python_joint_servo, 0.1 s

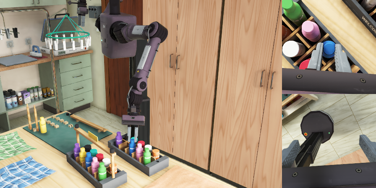R joints 46 142 12 140 -82 73 133, 223 -282 566, 12 6 -99, 2 -100 -6, 110. L joints 61 111 -120 96 -12 -17 -46, 195 698 111, 23 44 -87, 88 -47 0, 20. Torso joints 924. Base. Camera 636 1920 827, -35 -87 -34, -93 37 0
right.servo_j([0.800, 2.481, 0.218, 2.440, -1.425, 1.281, 2.318])
right.gripper.move(0.110)
left.servo_j([1.072, 1.945, -2.093, 1.679, -0.203, -0.292, -0.800])
left.gripper.move(0.020)
torso.move(0.924)
base.move(0.000, 0.000, 0.000)

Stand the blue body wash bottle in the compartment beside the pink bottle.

left.servo_j([1.071, 1.933, -2.102, 1.670, -0.194, -0.291, -0.793])
left.gripper.move(0.037)
